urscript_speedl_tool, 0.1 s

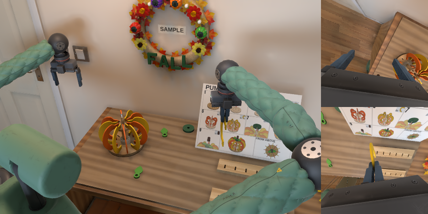R 216 764 1006, 1 100 0, 100 -1 1, 4. L -481 757 1327, 0 100 0, 99 0 -17, 110. Camera 1022, -3 57 82, 100 5 0

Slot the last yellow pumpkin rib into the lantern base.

speedl(in_tool([0.130, -0.246, -0.048, -0.06, 0.05, -0.42]), a=5) # right
rq_move(254) # right
speedl(in_tool([0.001, -0.003, 0.002, 0.00, 0.00, 0.00]), a=5) # left
rq_move(0) # left
